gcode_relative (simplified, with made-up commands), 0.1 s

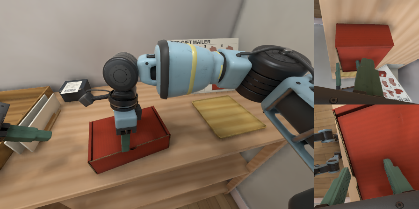R 456 21 945, -11 16 -98, 99 10 -9, 57. L 463 202 1010, 27 -62 -74, 96 11 26, 0. Base. Head -14 39. Camera 217 -21 1258, 75 -19 -63, -25 -97 0

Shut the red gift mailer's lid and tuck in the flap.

T1 G91 G1 X1.9 Y-2.8 Z15.0 A0.3 B0.0 C-0.3 S56.9
T2 G91 G1 X22.9 Y4.4 Z-5.4 A2.4 B-3.0 C1.1 S40.0
